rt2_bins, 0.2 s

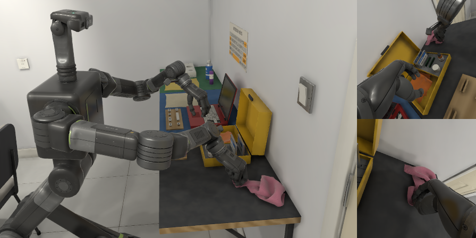R 609 -79 15, 2 -1 -100, 92 -39 2, 0, tips 17 49 120, 23 56 123, 6 55 123, -10 43 56, -22 42 51. L 483 235 162, 7 -5 -100, -86 50 -9, 33, tips 15 -23 125, 24 -71 125, 6 -71 125, -10 -40 66, -21 -39 60. Base. Camera 460 -1028 713, -5 91 -41, 100 3 -5

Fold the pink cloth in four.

0 128 128 132 128 128 128 255 128 129 128 128 127 128 128 127 128 128 128 128 128 128 128 128 128 128 128 128 128 168 128 128 128 128 128 128 128 128 128 128 128 128 128 128 128 128 128 128
